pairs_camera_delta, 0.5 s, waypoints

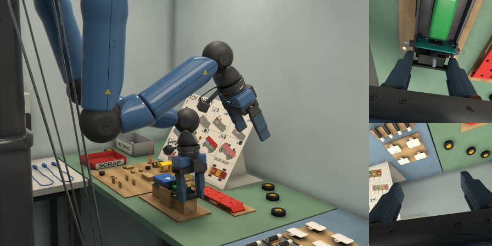R 176 19 1268, 43 80 41, -45 -21 87, 94. L 20 215 1445, 6 99 11, 82 -11 56, 55. Base. Camera 595, 2 -97 -23

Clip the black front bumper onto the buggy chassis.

R: position x=+2 y=+0 z=+1 rotation rx=+0.0 ry=+0.0 rz=+0.1 | L: position x=-1 y=+2 z=+2 rotation rx=+0.3 ry=-0.2 rz=+0.4 grip=+15 | base forward=+0 left=+1 turn_left=+0.0
